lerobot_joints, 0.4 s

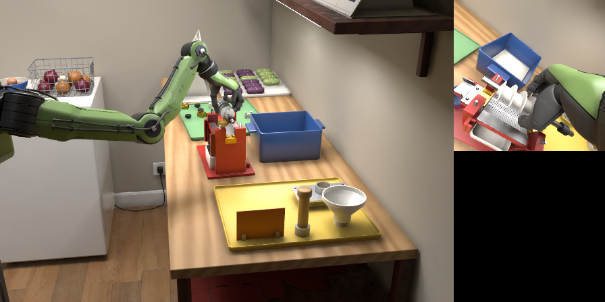R joints 61 36 72 -106 29, 600 -513 210, -1 2 -100, 55 -84 -3, 37, tips 16 21 124, 24 72 125, 6 73 125, -11 43 56. Torso joints 647. Base. Camera -882 -1091 763, 85 33 -40, 36 -93 -1
{"j1.pos": 61.4, "j2.pos": 36.0, "j3.pos": 71.8, "j4.pos": -106.0, "j5.pos": 28.9, "grip.pos": 38, "thumb_x.pos": 16.1, "thumb_y.pos": 20.6, "thumb_z.pos": 124.2, "index_x.pos": 23.9, "index_y.pos": 72.5, "index_z.pos": 125.3, "middle_x.pos": 6.3, "middle_y.pos": 72.7, "middle_z.pos": 125.0, "ring_x.pos": -10.8, "ring_y.pos": 42.8, "ring_z.pos": 55.8, "t1.pos": 646.8, "forward.pos": 0.0, "left.pos": 0.0, "turn_left.pos": 0.0}

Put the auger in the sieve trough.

{"j1.pos": 59.8, "j2.pos": 36.1, "j3.pos": 72.1, "j4.pos": -105.2, "j5.pos": 30.0, "grip.pos": 23, "thumb_x.pos": 18.2, "thumb_y.pos": 43.0, "thumb_z.pos": 119.1, "index_x.pos": 22.7, "index_y.pos": 60.7, "index_z.pos": 122.5, "middle_x.pos": 5.4, "middle_y.pos": 62.6, "middle_z.pos": 122.0, "ring_x.pos": -10.3, "ring_y.pos": 42.5, "ring_z.pos": 56.0, "t1.pos": 646.9, "forward.pos": 0.0, "left.pos": 0.0, "turn_left.pos": 0.0}
